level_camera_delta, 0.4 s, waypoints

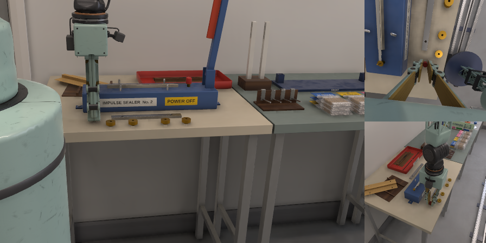R -227 379 1042, 0 100 0, 21 0 -98, 17. Base. Camera 408, 2 36 93, 100 -4 0

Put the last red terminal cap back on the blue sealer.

R500477501500500500491 B500500500
